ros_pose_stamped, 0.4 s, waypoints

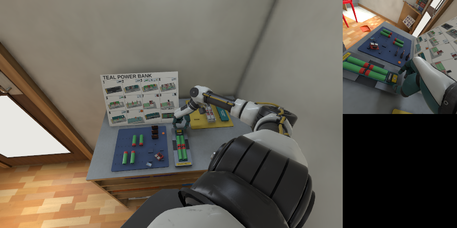R 345 -439 879, -15 16 -98, 73 68 0, 21, tips 15 22 124, 15 72 126, 6 43 74, -10 41 65, -22 39 59. Base. Head -46 48. Camera 48 -62 1523, 46 -48 -75, -71 -70 0
pose: {position: {x: 0.3445, y: -0.4390, z: 0.8787}, orientation: {x: -0.396, y: -0.911, z: -0.045, w: 0.101}}
gripper: {position: 0.0208}
thumb: {thumb_x: 0.0151, thumb_y: 0.0218, thumb_z: 0.1243}
index: {index_x: 0.0153, index_y: 0.0719, index_z: 0.1258}
middle: {middle_x: 0.0061, middle_y: 0.0433, middle_z: 0.0738}
ring: {ring_x: -0.0101, ring_y: 0.0412, ring_z: 0.0649}
little: {little_x: -0.0216, little_y: 0.0390, little_z: 0.0586}
base: {forward: 0.0000, left: 0.0000, turn_left: 0.000}
head: {pan: -0.795, tilt: 0.837}

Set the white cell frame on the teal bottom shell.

pose: {position: {x: 0.3485, y: -0.4787, z: 0.8796}, orientation: {x: -0.602, y: -0.784, z: -0.004, w: 0.152}}
gripper: {position: 0.0207}
thumb: {thumb_x: 0.0148, thumb_y: 0.0216, thumb_z: 0.1243}
index: {index_x: 0.0151, index_y: 0.0714, index_z: 0.1258}
middle: {middle_x: 0.0058, middle_y: 0.0438, middle_z: 0.0730}
ring: {ring_x: -0.0102, ring_y: 0.0402, ring_z: 0.0659}
little: {little_x: -0.0210, little_y: 0.0390, little_z: 0.0593}
base: {forward: 0.0001, left: -0.0001, turn_left: 0.000}
